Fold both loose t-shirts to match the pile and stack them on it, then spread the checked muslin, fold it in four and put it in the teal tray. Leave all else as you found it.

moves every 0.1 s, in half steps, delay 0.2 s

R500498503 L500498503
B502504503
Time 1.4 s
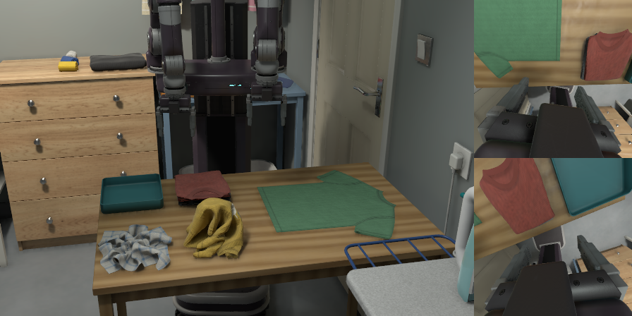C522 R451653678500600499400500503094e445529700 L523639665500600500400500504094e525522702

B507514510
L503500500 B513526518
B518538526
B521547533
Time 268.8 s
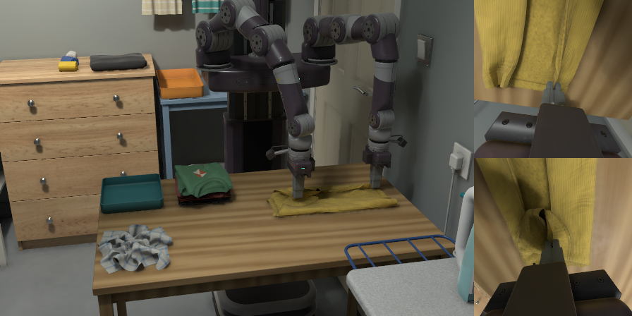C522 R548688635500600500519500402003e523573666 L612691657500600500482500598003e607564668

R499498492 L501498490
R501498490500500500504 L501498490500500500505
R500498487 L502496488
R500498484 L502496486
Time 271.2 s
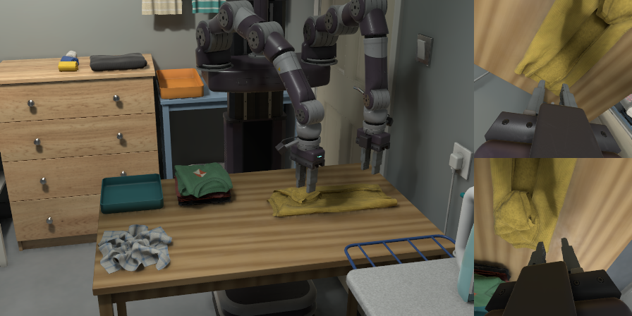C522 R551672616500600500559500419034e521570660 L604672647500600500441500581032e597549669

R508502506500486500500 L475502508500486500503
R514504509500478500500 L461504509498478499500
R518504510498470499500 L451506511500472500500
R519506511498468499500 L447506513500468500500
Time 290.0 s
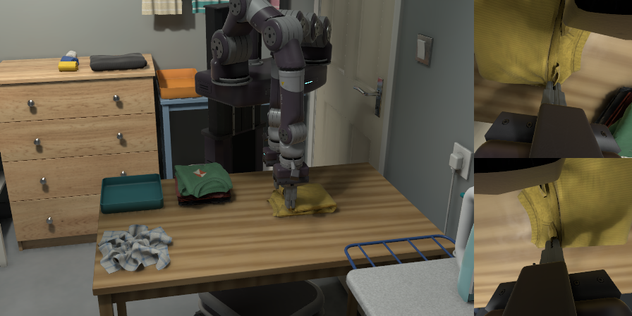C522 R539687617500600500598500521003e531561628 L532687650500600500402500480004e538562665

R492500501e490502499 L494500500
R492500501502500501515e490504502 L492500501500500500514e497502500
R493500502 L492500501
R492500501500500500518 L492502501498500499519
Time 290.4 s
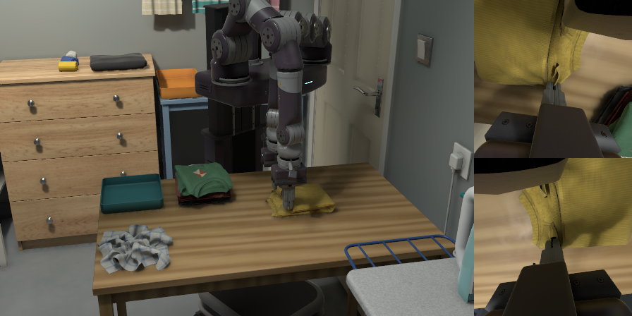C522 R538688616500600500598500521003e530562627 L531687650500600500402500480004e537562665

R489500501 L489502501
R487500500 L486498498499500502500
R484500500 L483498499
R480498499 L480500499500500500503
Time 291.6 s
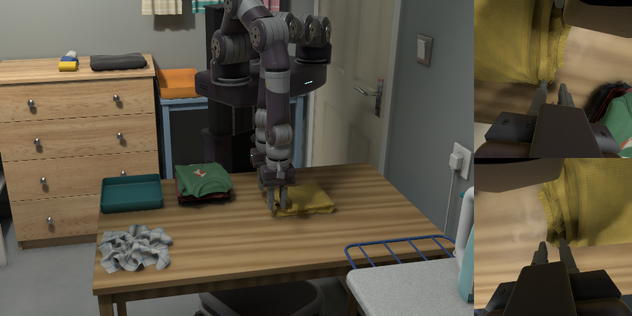C522 R530686615500600501598500521026e522561628 L523686648500600500402500480026e532562667

R516470506 L517470504
R526478506500500500504 L527478505500500500503
R539482507 L537482505
R548484509500500500503 L546484507
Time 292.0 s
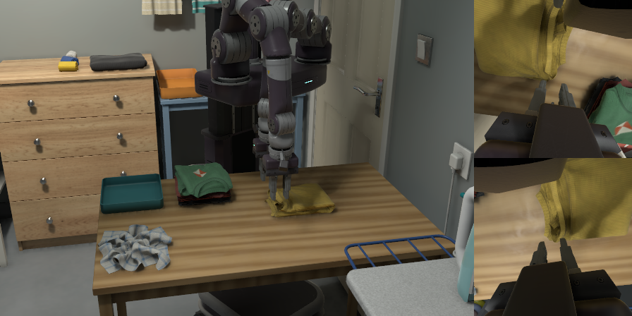C522 R532679615500600501598500521029e523554631 L525679649500600500402500480029e534555668

R553486511 L555486509
R558488512 L559488510500500500505
R558492512500500500500 L558492509
R555496512500500500503 L556496511
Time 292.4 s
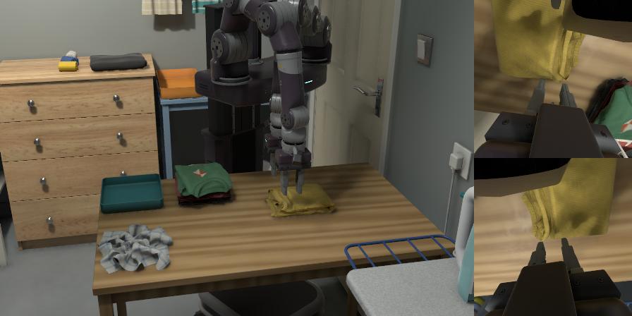C522 R542675617500600500598500521034e528552634 L535675650500600500402500480032e541550667

R552502512 L555500512
R552504512 L554504514
R551508511 L551510514
R551510511 L549512513500500500503
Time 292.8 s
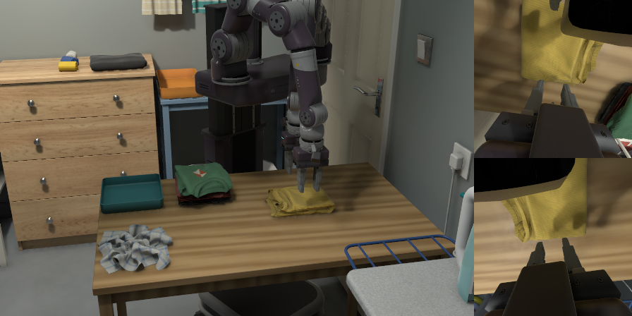C522 R555675619499600501598500521037e536553637 L548674651499600499402499480037e551549664

R545512512 L545514512
R541514511498500499503 L539514512
R535512508 L536512510
R530510507 L530510507
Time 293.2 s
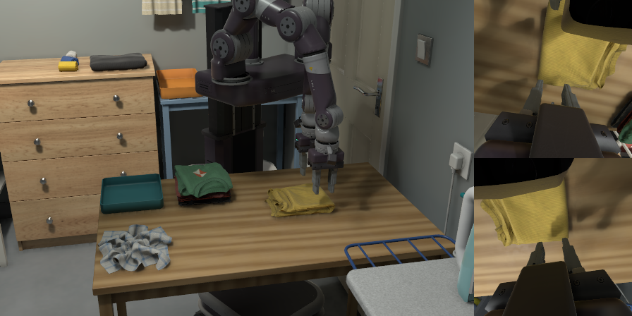C522 R566677621499600501598500521037e542557639 L559677654500600500402500480040e560551662

R522508508 L522508505
R515506504 L515506504
R507502504
hold
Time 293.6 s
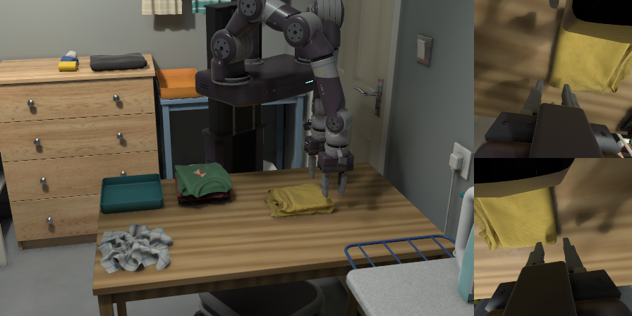C522 R573680623500600500598500521040e546561641 L566680655499600500402499480040e566553661

L499498502
hold
hold
hold
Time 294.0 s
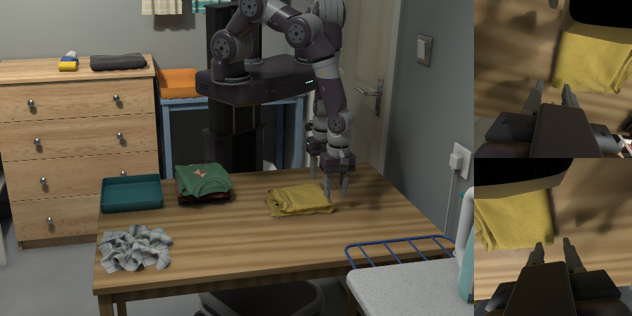C522 R574681623500600500598500521040e547562641 L567681655500600500402500480040e567554661

hold
R492508501 L490510502
R484518500 L485518503
R487514500 L489512501
L495504503500498500500
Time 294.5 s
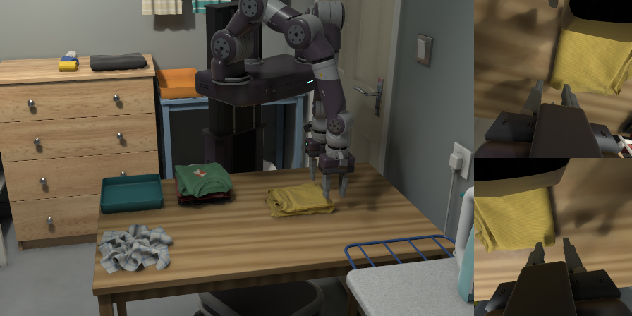C522 R573682623500600500598500521040e547562640 L566682655500600500402500480040e566555661

hold
R496512502 L497512503
R493528502 L493530502
R494534500 L494534500501500498500
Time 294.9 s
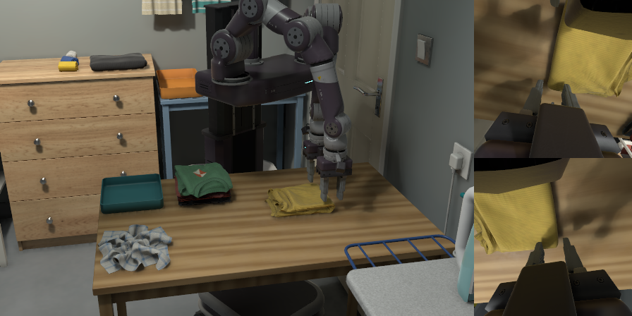C522 R572684622500600500598500521040e546564640 L564684655500600500402500479040e565557660

R497530500 L499530502
R499518504 L497518503
hold
R500496503500500500500 L500498503500500500500
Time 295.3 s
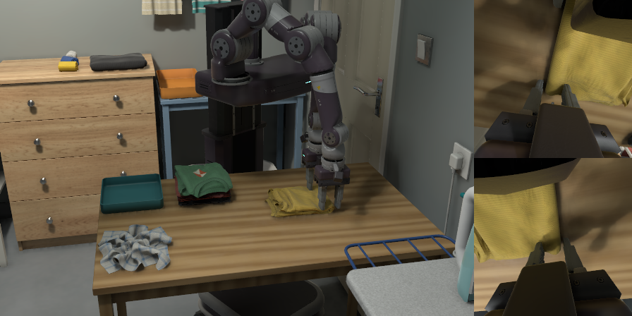C522 R570691622500600501598500521040e547570638 L564691655500600500402500479040e564563659

R500498503
L500500503500500500500
hold
hold
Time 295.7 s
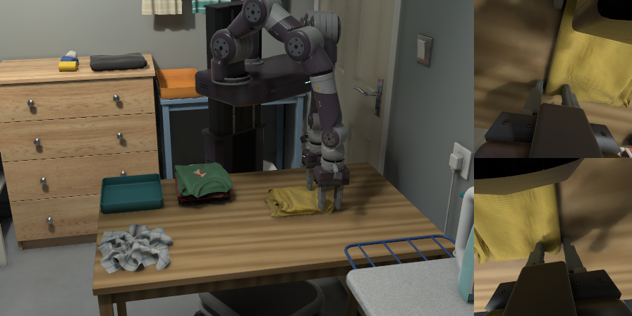C522 R570691622500600501598500520040e547570638 L564691655500600500402500479040e564564659

hold
R500500503
R500502503 L499502502
R499504502 L500504500
R500506503 L499504502
hold
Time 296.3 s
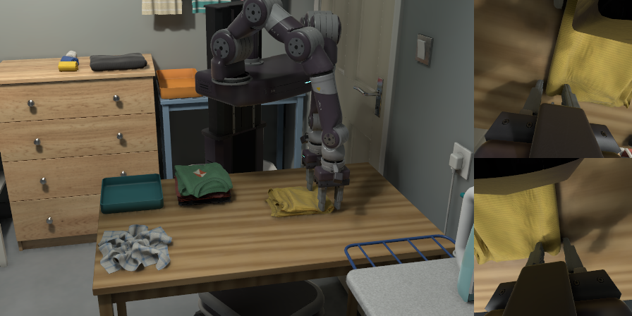C522 R570692622500600501598500520040e547570638 L564691655500600500402500478040e564564659

R499504504 L499502502
L499504502
R499504504
R500504503
